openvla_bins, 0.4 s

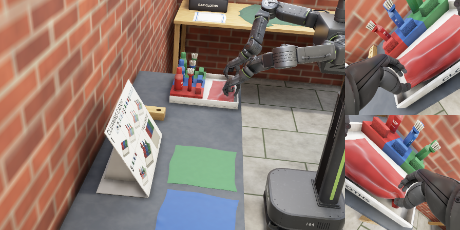R 326 -209 2251, -4 87 50, -99 -10 9, 25, tips 13 21 105, 20 58 105, 5 58 105, -8 34 56, -18 33 50. L 301 -108 2088, -4 87 50, 99 10 -9, 25, tips 12 -21 104, 20 -58 105, 5 -58 105, -8 -34 55, -18 -33 50. Base. Camera 996, 4 -87 -50

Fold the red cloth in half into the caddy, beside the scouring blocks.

128 129 128 128 128 128 79 128 128 128 128 128 128 128 128 128 128 128 128 128 128 128 128 128 128 128 128 127 78 128 128 128 128 128 128 128 128 128 128 128 128 128 128 128 128 128 128
